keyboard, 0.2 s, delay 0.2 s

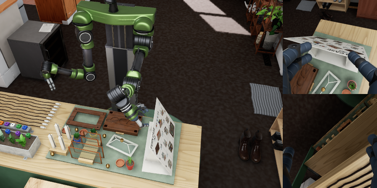R -761 1413 1591, 0 100 0, 63 0 -77, 126, tips 0 -75 146, 12 74 147, -12 74 147. L 36 1051 911, 64 70 31, 12 30 -95, 64, tips 0 42 146, 12 -40 147, -12 -40 147. Base. Camera 2301, 1 69 72, 100 -1 0

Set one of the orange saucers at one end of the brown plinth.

L> a12 f31 e5 j4
